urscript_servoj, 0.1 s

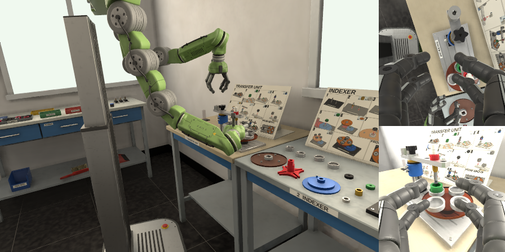R joints 34 14 -4 55 -130 113 118, 514 -187 128, 50 86 -3, 86 -50 0, 40, tips 18 -28 147, 18 28 147, -18 28 147, -18 -28 147. L joints -33 6 81 20 51 -154 -89, 489 -5 290, 0 27 -96, 100 -4 -1, 34, tips 19 25 147, 18 -25 146, -18 -25 147, -18 25 146. Torso joints 832. Base. Camera 63 -1243 455, 20 94 -26, 97 -23 -8
servoj([0.5907, 0.2517, -0.0754, 0.9654, -2.2751, 1.9761, 2.0572]) # right
rq_move(174) # right
set_thumb([0.018, -0.028, 0.147]) # right
set_index([0.018, 0.028, 0.147]) # right
set_middle([-0.018, 0.028, 0.147]) # right
set_ring([-0.018, -0.028, 0.147]) # right
servoj([-0.5828, 0.0971, 1.4154, 0.3569, 0.8932, -2.6937, -1.5521]) # left
rq_move(186) # left
set_thumb([0.019, 0.025, 0.147]) # left
set_index([0.018, -0.025, 0.146]) # left
set_middle([-0.018, -0.025, 0.147]) # left
set_ring([-0.018, 0.025, 0.146]) # left
set_torso([0.832])
set_base([0.000, 0.000, 0.0000])

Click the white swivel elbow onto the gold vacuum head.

servoj([0.5997, 0.2522, -0.0779, 0.9680, -2.2849, 1.9884, 2.0519]) # right
servoj([-0.5830, 0.0912, 1.4445, 0.3221, 0.8978, -2.6975, -1.5458]) # left
rq_move(185) # left
set_middle([-0.018, -0.025, 0.146]) # left
set_ring([-0.018, 0.024, 0.146]) # left
set_torso([0.833])
set_base([0.000, 0.000, -0.0002])
